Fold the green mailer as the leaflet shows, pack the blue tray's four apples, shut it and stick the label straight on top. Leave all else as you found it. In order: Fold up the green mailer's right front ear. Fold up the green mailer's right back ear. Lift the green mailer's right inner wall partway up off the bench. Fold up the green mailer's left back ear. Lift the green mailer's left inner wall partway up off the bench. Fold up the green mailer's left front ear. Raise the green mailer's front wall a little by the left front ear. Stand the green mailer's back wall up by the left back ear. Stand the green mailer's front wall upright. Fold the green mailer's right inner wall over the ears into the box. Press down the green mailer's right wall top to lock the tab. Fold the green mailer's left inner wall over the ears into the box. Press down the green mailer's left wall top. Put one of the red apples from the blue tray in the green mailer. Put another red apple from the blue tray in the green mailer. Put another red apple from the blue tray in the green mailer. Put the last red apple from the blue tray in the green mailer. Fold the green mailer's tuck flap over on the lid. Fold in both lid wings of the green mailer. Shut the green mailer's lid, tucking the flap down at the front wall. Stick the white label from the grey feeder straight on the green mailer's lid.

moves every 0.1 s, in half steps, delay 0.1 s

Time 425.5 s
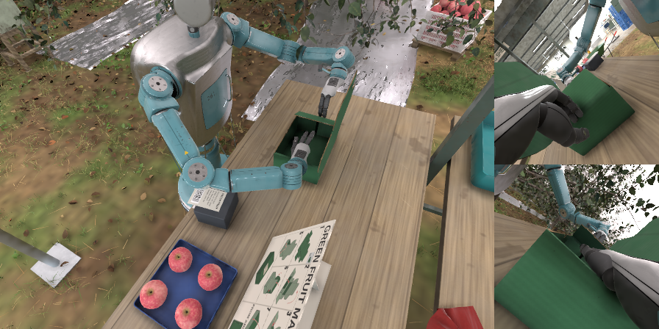C551 R537691413520589542540454579028t550605574i527644597m504653602e451653369 L565675461487594469543533584026t515472624i521430626m504431627e536653542

R468512461504504498500t499501500 L497504491484504516500i500494500m500499499
R484528482 L492496483485502511500i500499500m500503498
R495532497 L488492475484500509500i500501500
R497530498t501499500 L487490469485498507500t500503500i500500499m500500499
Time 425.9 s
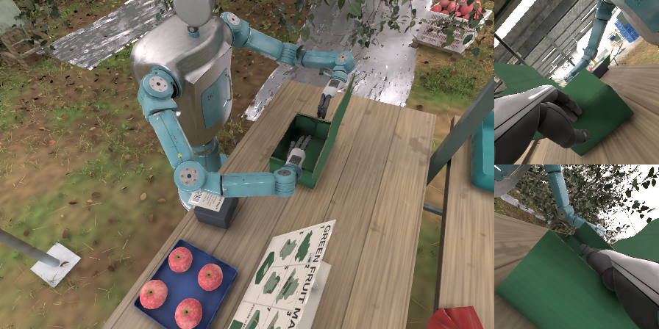C551 R534691408522588542541453578028t549606574i527644597m504653602e446653367 L563674458479589460541545579030t515474624i521426626m504431626e535655540

Rt502499500 L489496473495500504500i500500499
R497528498504500498500t503499500 L494506481508500496500i500501500
Rt501500500 L496514488516500491500
L497518491517500492500t501498500i500499501m500501500
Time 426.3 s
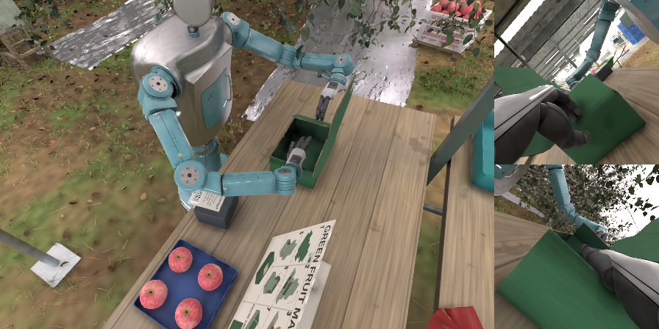C551 R534691408521590539541456579028t551605574i527644597m504653602e447653367 L561673453480590461541544580032t515476624i521428625m504430625e535656538

L500522493516500494500t501499500i500501500m500501500
Rt501499500 L502524497515500493500t501494499i500504499m500503500
Rt502499500 L503524499511500495500t501487497i500510498m500506499
Rt503498500 Lt501485496i500510498
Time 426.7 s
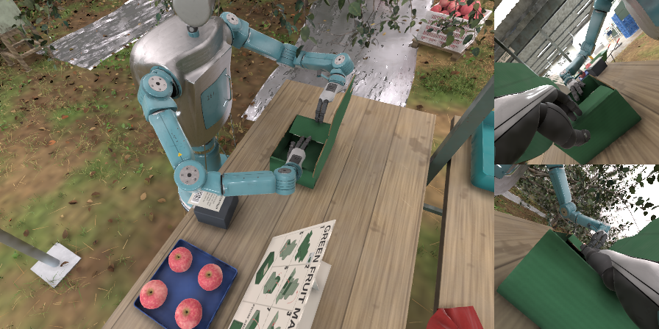C551 R534691408520590539541456580028t550605574i527644597m504653602e447653367 L561675453484593467543536583025t516471624i521431625m504430624e536654537

L503518499t500494498i500504499m500504499
Rt501499500 Lt499509502i500498501m500500501
Rt503499500 Lt499512503m500500502
Rt502500500 L501514496508500498500t500506502m500498501
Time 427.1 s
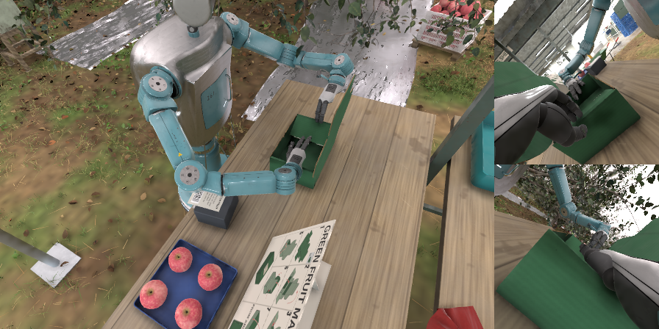C551 R534691408520590539541456580029t552604574i527644597m504653602e447653367 L561675453484593468543536583024t515470623i521432625m504431624e536654537

Rt503499500 L494512484519502494500t500496499i500503499m500501500
Rt501500500 L486512474524504490500t500494499i500503499
L485516473520502492500t500499500i500501500m500501500
L488522475515500493500t500508501i500496501m500497501e502490482
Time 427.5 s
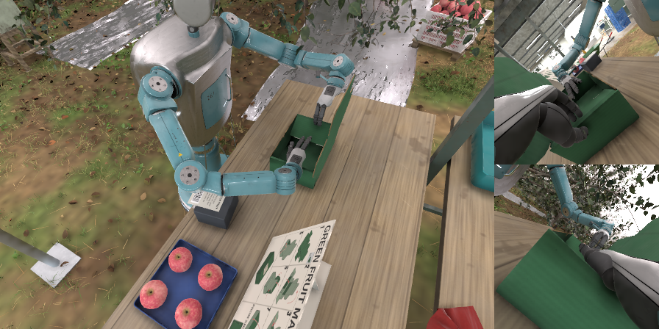C551 R534691408520590539541456580030t554604574i527644597m504653602e447653367 L559676450488597478546525585020t515468623i521433625m504431624e537652534

Rt499500500 L490528479516500491500t500511501i500494501m500496501
L494532484517500492500t500510501i500494501m500496501
Rt499500500 L497536491515500493500t500507500i500496500
L501540496511500495500t500501500i500501500
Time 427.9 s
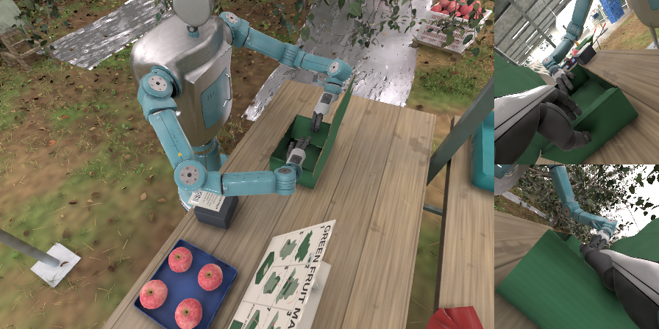C551 R534691407520590539541456580029t552605574i527644597m504653602e447653367 L557682446494599489547512587038t515480624i521426626m504426626e537651529

Rt502499500 L503542499511500495500t500490499i500507499m500503499
Rt501500500 L504544501511500495500
Rt499500500 L503544499511500495500
Rt501500500 L503538499509500494500t501494499i500505499m500502500
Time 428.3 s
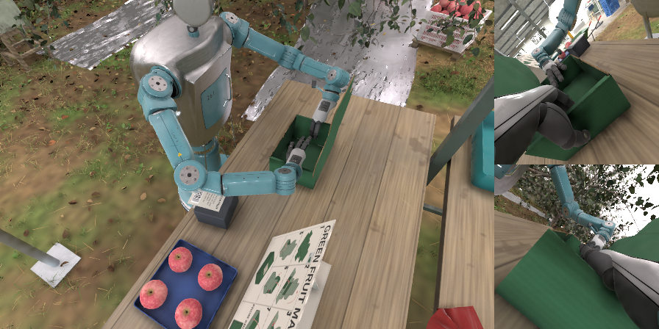C551 R534691407520590539541456579029t552604574i527644597m504653602e447653367 L557690447497600497547504588028t515473624i521431625m504429625e537652527

Rt501500500 L507522500508500496500t501494499i500505499m500502500
Rt502499500 L509510501507500497500t501493499i500506499m500503500
Rt500500501 L508506503t500493498i499507498
L508508506t500492498i499508498m500504499
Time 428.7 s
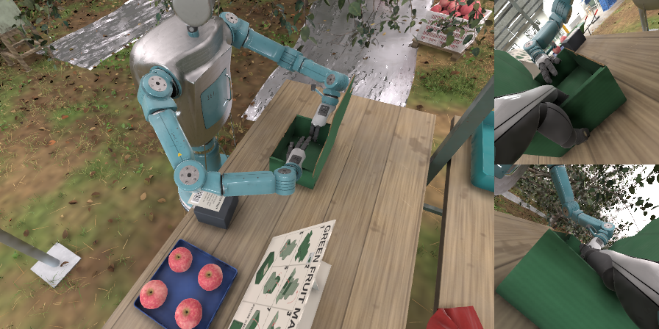C551 R534691407520590539541456579029t553604574i527644597m504653602e447653367 L558693447500600500548500588026t516471624i522431625m504430625e537652526

L510508507t500492498i499509498
Rt498500500 L510506507t500492498i499510498
Rt499500499 Lt500491498i499511498m501505499
Rt499500499 L510508507t500490497i499513497m501506498
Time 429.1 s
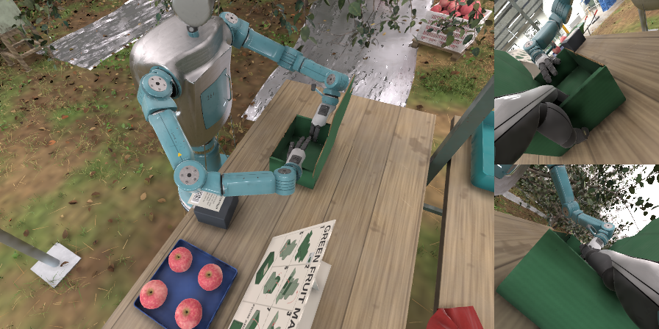C551 R534691407520590539541456579029t551605574i527644597m504653602e447653367 L558693447499600500548500588025t516470623i521430625m504429625e537652526

Lt500490497
Rt503499500 Lt500489497i500515497m500507498
Rt502500500 Lm500508498
Rt503499500 Lt500488496i499516496
Lt500487496
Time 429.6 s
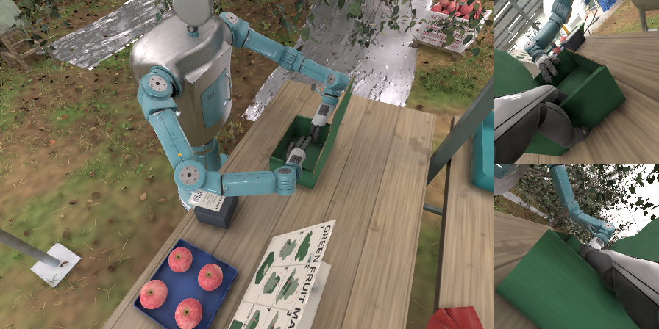C551 R534691407520590539541456580029t552605574i527644597m504653602e447653367 L558693447499600500548501588024t516469623i522430626m504429625e537652527

Rt500500501 L508506506495498504500t501486495i499517495m500509497
Rt498501500 L507504505485498507500t501485495
Rt501499501 L508504506479500510500t501484495i499518495
Rt499500500 L507500505478500511500
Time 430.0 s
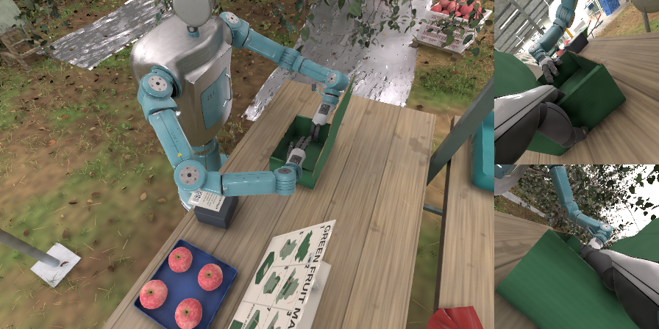C551 R534691407520590539541456580029t551605574i527644597m504653602e447653367 L558693448495599491547510588019t515467623i521433625m504432624e536654529

Rt499500500 L506500502484500509500t501482494i499517495m500508498
Rt500501500 Lt502482494i499517495m500508498
Lt502481493
Rt499500500 L502500497499500502500t502480492i500516494m500507498
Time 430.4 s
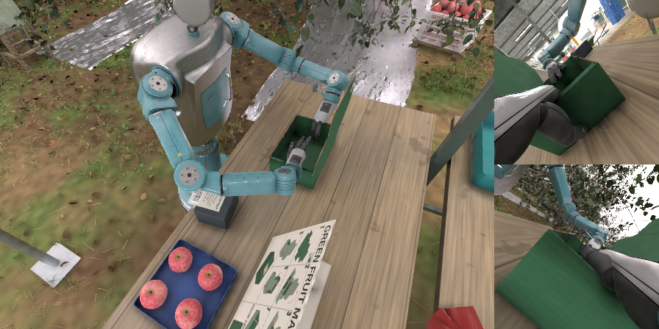C551 R534691407521590539541455579028t552605574i527644597m504653602e447653367 L559693449491598484547518587010t515464622i520439624m504438623e535656531

Rt499500500 Lt502478491i500515494
Lt502478491i500515494m501506498
Rt502499500 Lt502478491i499514495
Lt503477490i499515494m500505498
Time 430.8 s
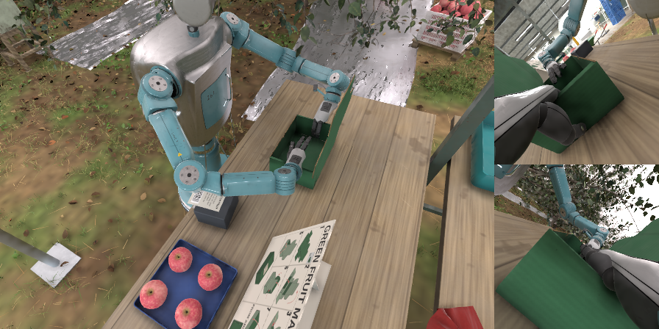C551 R534691407521590539541455579029t551605574i527644597m504653602e447653367 L559693449491598484546518587004t515461622i522443624m505441623e535656531

Rt501499500 Lt503475489i498516493m500506498
R496518502 L498500492501500498500t502477490i499515494
R494494508508502496500t499500500 L497500491508500496500t502483494i499511496m500504499
R491474528508504496500t501500500e479498488 L497502491512502493500t501488496i500508498m500502500
R488468567t502499500e482498490 L497504493515502493500t501491497i499506498m500501500
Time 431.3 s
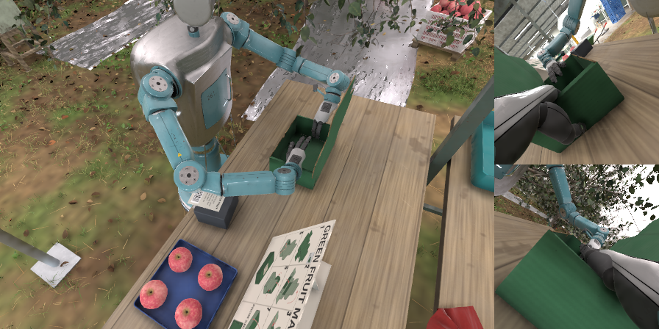C551 R533690408521589540542455579029t551605574i527644597m504653602e445652366 L559693448493599488547514587004t515461622i521442624m504441623e535655530

R491476595t502500501e496502499 L498506499516500491500t501493498i500505498
R504488607e517506511 L501506498517500492500t501495498
R521494604t502500500 L501508498515500493500t500496499m500501500
R539500599 Li499504499
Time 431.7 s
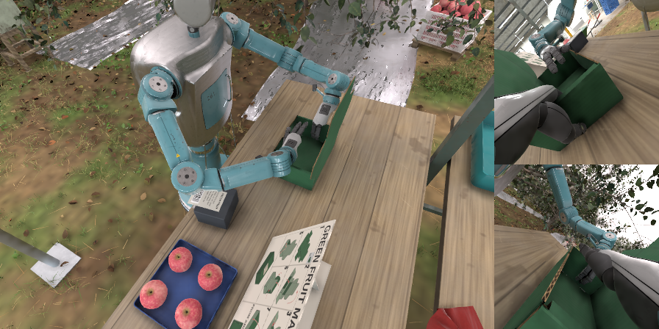C551 R532686425523588542542453577029t554604575i527644597m504653602e445652366 L559693448498600497547504588005t515461623i521441624m504440624e536653527

R550504597 L501506503504500498500t500497499
R554508595 Li499503499
R555510593e567500558 Lt500496499i500505499m500502499
R555510593
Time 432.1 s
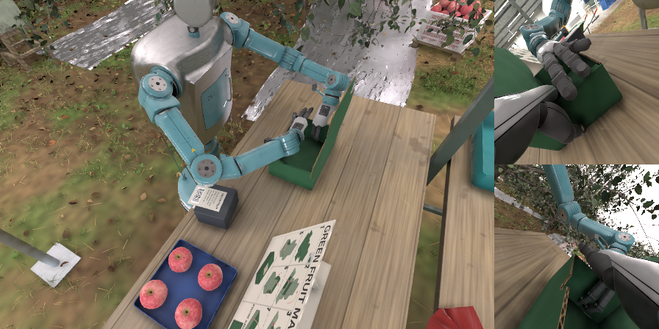C551 R543687448522588542542452577029t555604574i527644597m504653602e462654379 L559693447500600501548499588006t515462623i521441624m504440624e537652526

R546512578 Lt500497499
R526520544
R508524513
R500524500 L502506501i500504499
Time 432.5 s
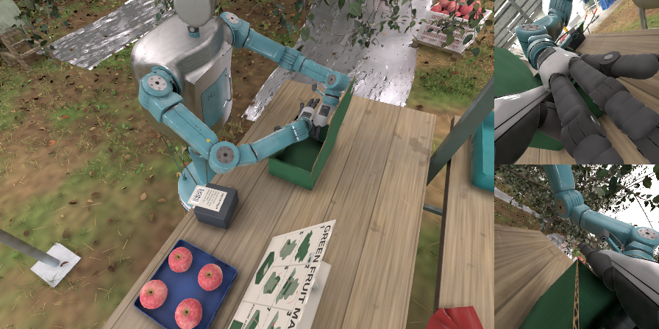C551 R550689461522588542542452577029t555604574i527644597m504653602e469655388 L559693448500600501548499588006t515462623i521442625m504440624e537652526

R498524499
R498530499
R498534499
R498538499
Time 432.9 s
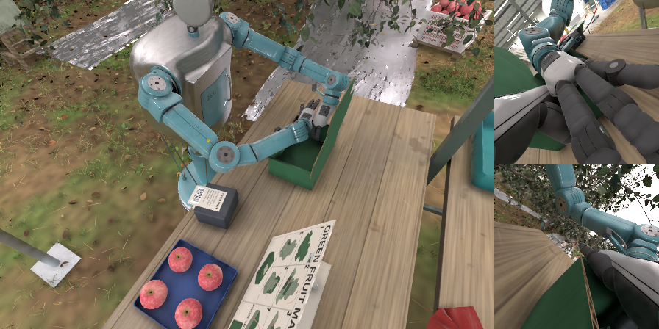C551 R551690461523588542542452577029t555604574i527644597m504653602e469656389 L559693448500600501548499588006t515462623i521442625m504440624e537652526

R499540497t501499501 Lt500498500i500502499m500501500
R498544496 Lt500499500i500501500m500501500
R498546496 Lt500501500i500499500m500499500
Lt500501500i500498500m500498500
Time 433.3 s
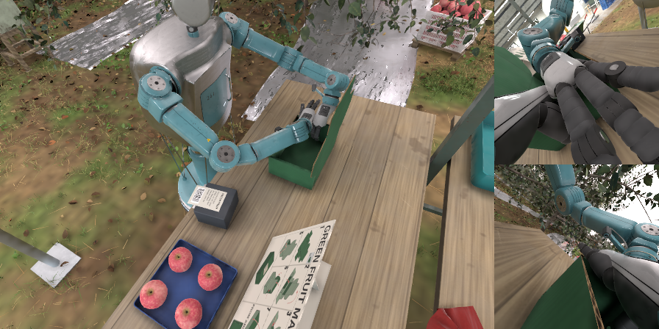C551 R551691462522588542543453577030t556604574i527644597m504653602e470656389 L559693448500600501548499588007t515463623i521441625m504440624e536652526

Lt500502500i500498500m500497500
Lt500503500i500497500m500497500
hold
Lm500500499
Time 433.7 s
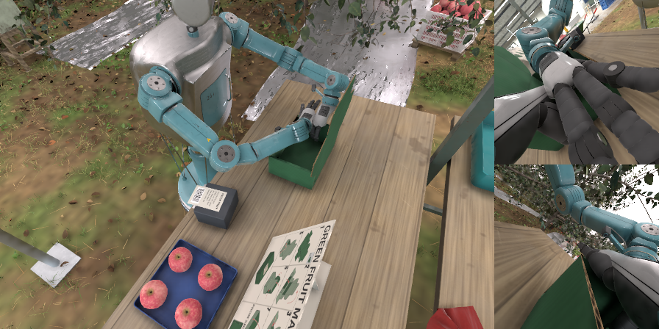C551 R551691462522588542543453577030t556604574i527644597m504653602e470656389 L559694448500600501548499588012t514465623i521438625m504437624e536652526

Rt499499501 Lt501503500i500498500m500499500
Lt501504501i500498500m500499501
Lt501504501i500498500m500498501
Rt499500501 Lt500503501m500498501
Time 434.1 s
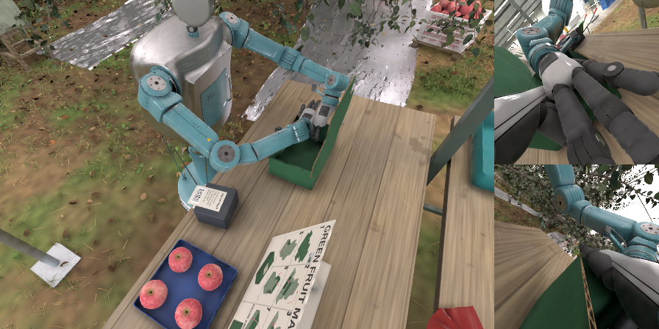C551 R551691461522588542543453577030t554604574i527644597m504653602e470656389 L559694448500600501548499588017t515469624i521436625m504436624e537652526

R493534500t501499501
R494508498 Lt500502500
R489488488t500500501e487496477 L503492499499500502500t500501500
R473478458t501500500e468492454 L502468501492500504500
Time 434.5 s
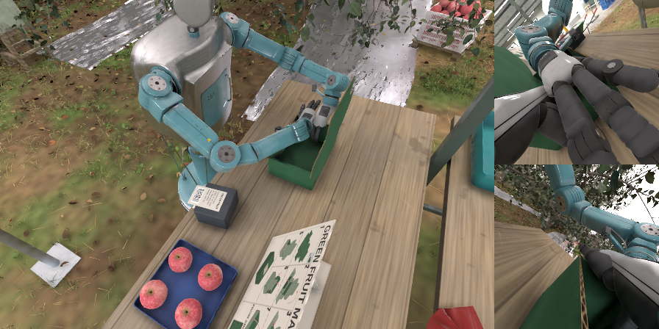C551 R550690460521589541543454578030t554604575i527644597m504653602e469655387 L559693448500600501548500588021t515471624i521435625m504435625e537652527

R460470431 L500440500488500507500
R455468421t501500499 L500418500484500509500
R458460423 L501408503483500510500e513472516
R462450431 L502404504480500511500
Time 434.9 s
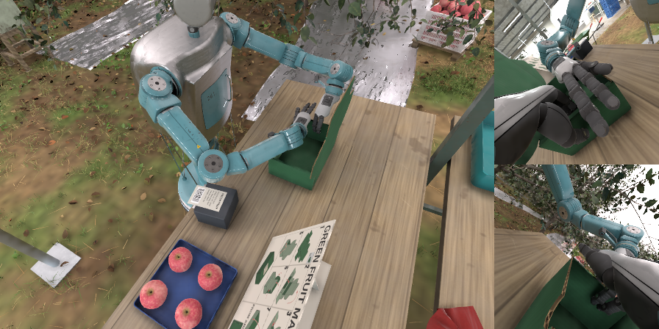C551 R542683445523588542542452577030t555604575i527644597m504653602e459652375 L559677448494599490547512587021t515472624i521435625m504435625e539648529

R465442435 L501418503484502509500
R465438437 L502456501491500506500
R465436437e461462459
R467438439
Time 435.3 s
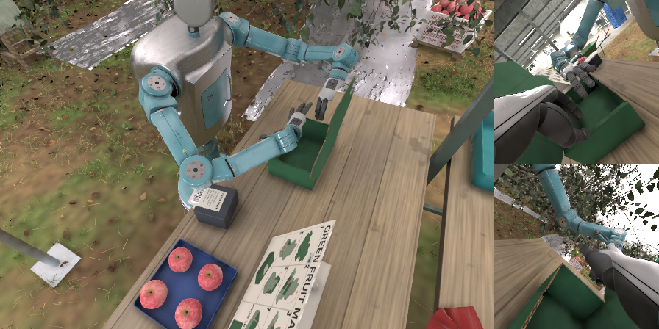C551 R534670432523588542542452577030t555604574i527644597m504653602e450646365 L559666448490598482546520586021t515472624i521435625m504435625e540645530

R473446448
R484472470
L500502500
hold
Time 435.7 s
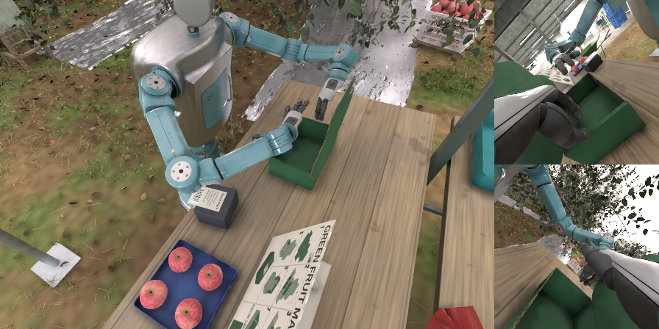C551 R530662425523588542542452577030t555604574i527644597m504653602e445642361 L559666448490598482546520586021t515472624i521435625m504435625e540645530

hold
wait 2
L499500502
R499500497 L497500501
hold
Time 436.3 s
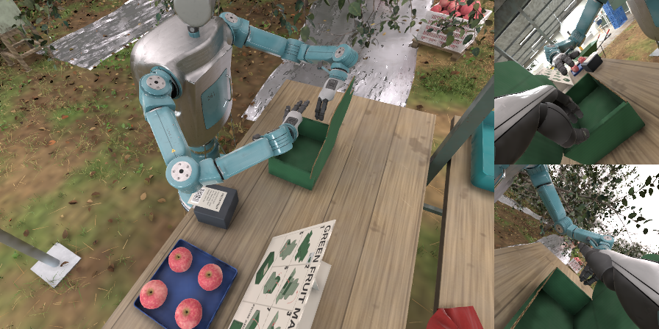C551 R530662425523588542542452577030t555604574i527644597m504653602e445642362 L559666448490598482546520586021t515472624i521435625m504435625e540645531

hold
L500500500
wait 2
Rt507495502i499497503m500499501
Rt522473516i497487513m500491508
Rt518443535i496478519m500474518
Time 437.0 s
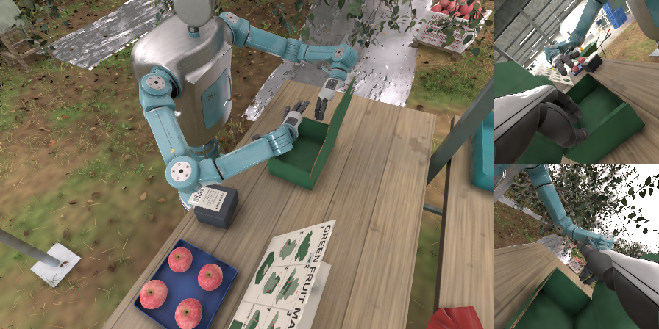C551 R530662424523588542542452577033t563598578i526640601m504651604e445642361 L559666448490598482546520586021t515472624i521435625m504435625e540645531

Rt490417546i496471521m500463519
Rt443408535m500465514
Rt446435518i498483509m500477506
Rt459463501
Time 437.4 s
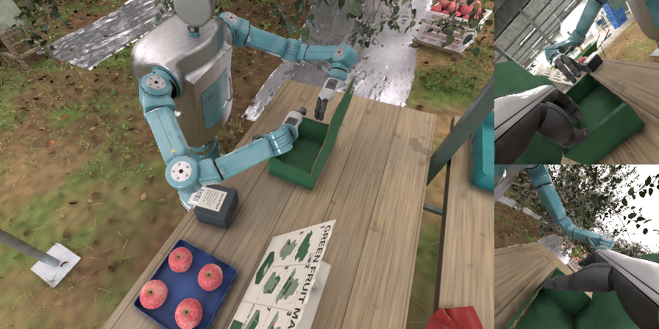C551 R530662424523588542542452577094t532502626i522611622m505611624e445642361 L559666448490598482546520586021t515472624i521435625m504435625e540645531

Rt485486497
Rt492494498
hold
hold
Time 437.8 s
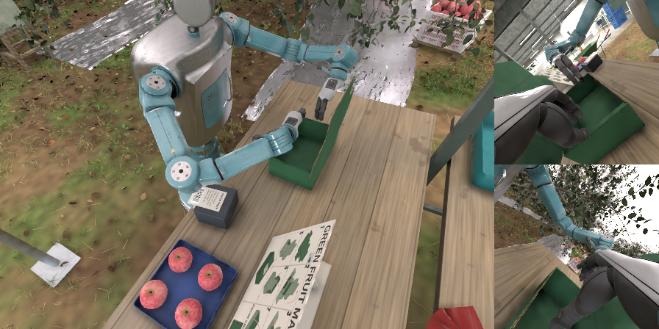C551 R530662424523588542542452577096t516488623i521606624m505607625e445642361 L559666448490598482546520586021t515472624i521435625m504435625e540645531

R480486469497512505500 L499480516498490499500t500502500i500497500m500498500
R461474437495522511500t500503501i500494501m500496500 L496462534496478499500t500503500i500496500m500497500
R448476416494528513500t500505501m500494500 L494460547494470501500t500505500i500495500m500495500
R446490410493530514500e410458468 L494474552494466501500t500503500i500497500m500497500
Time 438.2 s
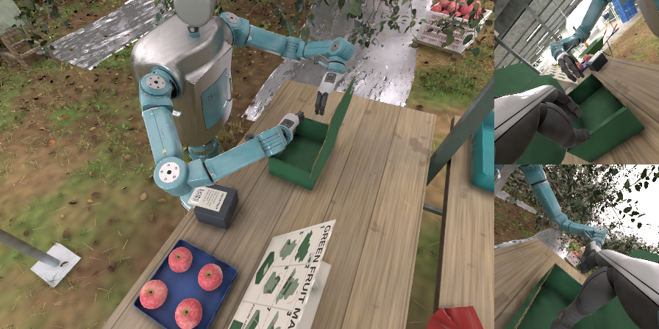C551 R524659413523590536554457572096t515490624i521601625m505604625e435637356 L558660453493597479535522591027t515474624i521432625m504432625e540646540

R445498407493532514500i500498501 L496482553494466501500t500505500i500495500m500495500
R443498406491532513500t500501500i500500501 L494482552494466501500t500503500i500498500m500498500
R443500406491532513500 L494482552494466501500t500506500i500495500m500494500
R443500406492532516500 L496482553494466501500t500503500i500498500m500498500
